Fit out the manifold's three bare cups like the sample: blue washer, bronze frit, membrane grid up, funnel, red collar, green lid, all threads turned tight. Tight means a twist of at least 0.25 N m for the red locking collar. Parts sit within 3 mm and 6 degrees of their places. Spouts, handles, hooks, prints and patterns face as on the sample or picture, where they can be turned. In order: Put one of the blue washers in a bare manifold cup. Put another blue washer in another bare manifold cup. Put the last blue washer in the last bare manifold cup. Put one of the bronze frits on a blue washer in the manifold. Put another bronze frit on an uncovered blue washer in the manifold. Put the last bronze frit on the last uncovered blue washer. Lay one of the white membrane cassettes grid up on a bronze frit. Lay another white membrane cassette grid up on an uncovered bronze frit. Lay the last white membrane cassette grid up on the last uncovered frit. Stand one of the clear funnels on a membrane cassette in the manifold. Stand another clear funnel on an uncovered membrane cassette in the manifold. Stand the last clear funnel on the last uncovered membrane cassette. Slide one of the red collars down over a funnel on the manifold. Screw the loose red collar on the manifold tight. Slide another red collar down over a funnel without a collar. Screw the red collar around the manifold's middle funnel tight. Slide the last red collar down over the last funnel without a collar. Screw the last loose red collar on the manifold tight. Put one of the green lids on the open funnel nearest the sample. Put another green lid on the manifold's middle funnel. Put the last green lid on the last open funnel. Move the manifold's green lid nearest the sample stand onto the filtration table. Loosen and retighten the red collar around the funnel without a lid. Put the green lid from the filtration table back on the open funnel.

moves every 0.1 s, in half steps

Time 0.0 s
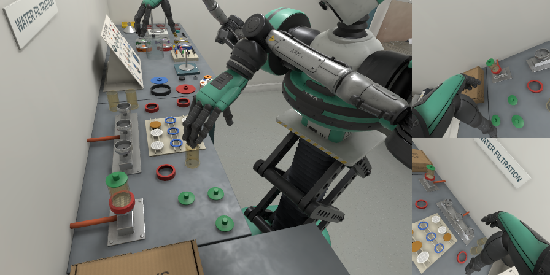C537 R463558480500600500418500443096t515488623i521606624m504606625r487607622l472604602e531568529 L508583371501600500582500558096t515512623i521394624m504394625r487393622l472396602e577543317

hold
hold
R500502500e506496502 L500502500e502496500
Re512488505 Le504490502
Re516482507 Le506484502
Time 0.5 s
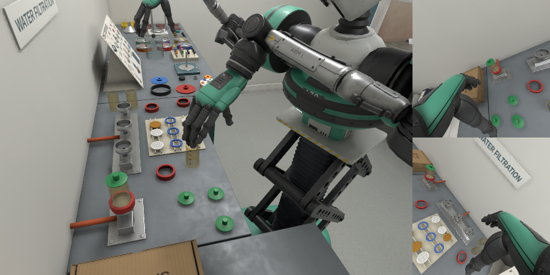C537 R463558480500600500418500443096t515488623i521606624m504606625r487607622l472604602e532567529 L508583371501600500582499558096t515512623i521394624m504394625r487393622l472396602e578542317

Re519478509 Le508482501
Re521476509 Le508478503
Re525472508 Le508474503
Re525470508 Le508472503
